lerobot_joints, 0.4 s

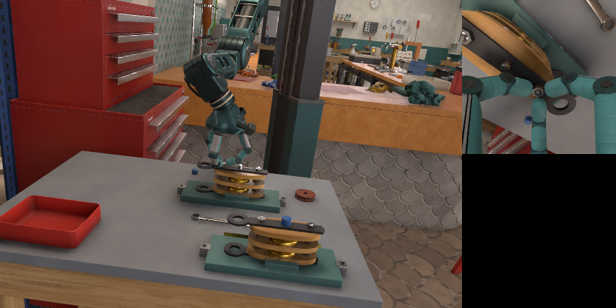R joints -57 41 50 37 -106 72, 289 444 941, 1 0 -100, 99 -15 1, 17, tips 0 -17 136, 14 8 136, -15 8 136. Torso joints 801. Base. Camera 544 1287 1277, -29 -90 -33, -96 28 10
{"j1.pos": -57.3, "j2.pos": 41.3, "j3.pos": 49.9, "j4.pos": 37.4, "j5.pos": -105.8, "j6.pos": 71.7, "grip.pos": 12, "thumb_x.pos": 0.0, "thumb_y.pos": -17.5, "thumb_z.pos": 136.0, "index_x.pos": 14.3, "index_y.pos": 8.3, "index_z.pos": 135.8, "middle_x.pos": -14.5, "middle_y.pos": 8.4, "middle_z.pos": 136.0, "t1.pos": 800.9, "forward.pos": 0.0, "left.pos": 0.0, "turn_left.pos": 0.0}

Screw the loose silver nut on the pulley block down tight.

{"j1.pos": -59.1, "j2.pos": 49.6, "j3.pos": 33.1, "j4.pos": 28.5, "j5.pos": -111.0, "j6.pos": 47.6, "grip.pos": 12, "thumb_x.pos": 0.0, "thumb_y.pos": -17.8, "thumb_z.pos": 136.6, "index_x.pos": 14.5, "index_y.pos": 8.7, "index_z.pos": 136.0, "middle_x.pos": -15.5, "middle_y.pos": 8.4, "middle_z.pos": 136.1, "t1.pos": 800.9, "forward.pos": 0.0, "left.pos": 0.0, "turn_left.pos": 0.0}
